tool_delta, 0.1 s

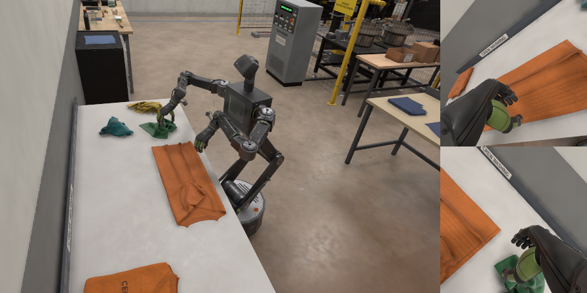R -269 1041 1692, 0 100 0, -83 0 -56, 60, tips 15 9 125, 21 84 126, 4 84 125, -12 85 122, -28 87 109. L -28 1049 1451, 0 100 0, 83 0 56, 29, tips 14 -25 124, 21 -69 125, 4 -69 125, -13 -70 122, -28 -72 110. Base. Camera 2001, 5 58 81, 100 -8 0

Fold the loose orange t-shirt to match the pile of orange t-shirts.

R500500500500500500501t500500500i500501500m500500500r500500500l500499500 L501500500500500500501t500500500i500501500m500500500r500500500l500500500 B487444539
